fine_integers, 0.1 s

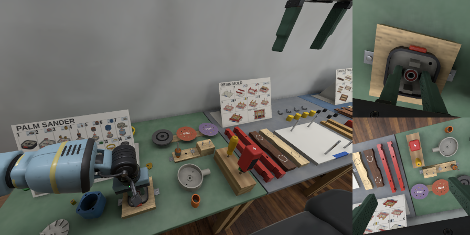R 405 -386 532, 0 0 -100, 0 100 0, 110. L 417 61 42, 0 0 -100, 0 100 0, 29. Base. Head -16 36. Camera 167 -24 567, 77 -22 -59, -28 -96 0
40509,-38596,53205,0,31410,6,11000,41650,6150,4248,-37,-31397,4,2858,0,0,0,-2799,6367

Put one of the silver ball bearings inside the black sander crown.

40486,-38588,53251,0,31403,4,11000,41670,6136,4261,-30,-31390,-2,3243,1,12,0,-2794,6368
